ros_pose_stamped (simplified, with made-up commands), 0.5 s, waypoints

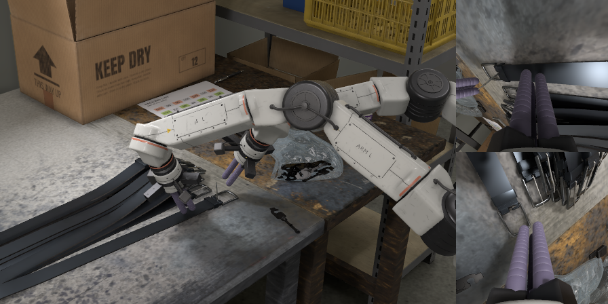R 693 314 51, 48 15 -86, 76 42 49, 10. L 684 458 25, 0 -42 -91, 0 91 -42, 10. Camera -552 1342 1035, 67 -55 -49, -62 -78 2
right_pose: {position: {x: 0.6929, y: 0.3136, z: 0.0515}, orientation: {x: 0.502, y: 0.825, z: 0.194, w: 0.173}}
right_gripper: {position: 0.0096}
left_pose: {position: {x: 0.6841, y: 0.4578, z: 0.0253}, orientation: {x: 0.001, y: -0.976, z: 0.216, w: 0.002}}
left_gripper: {position: 0.0098}

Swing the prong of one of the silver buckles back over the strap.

right_pose: {position: {x: 0.6930, y: 0.3429, z: 0.0606}, orientation: {x: 0.515, y: 0.804, z: 0.265, w: 0.130}}
right_gripper: {position: 0.0094}
left_pose: {position: {x: 0.6678, y: 0.4860, z: 0.0805}, orientation: {x: 0.001, y: -0.976, z: 0.216, w: 0.001}}
left_gripper: {position: 0.0099}
